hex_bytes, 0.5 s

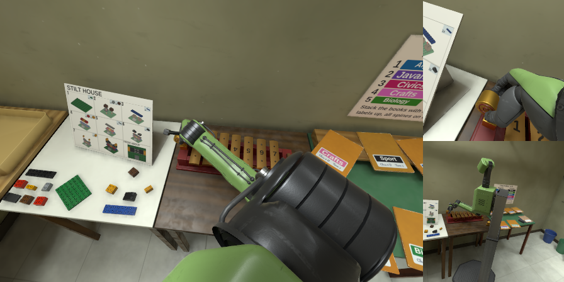R -127 645 508, -33 94 7, 10 -3 99, 25, tips 16 26 124, 23 67 125, 5 66 125, -10 43 56. Base. Head -46 53. Camera 770, 0 79 61, 100 0 0

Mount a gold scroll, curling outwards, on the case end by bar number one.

82A7FC791800800800E34800800800800800800800800800800800800800800800800800
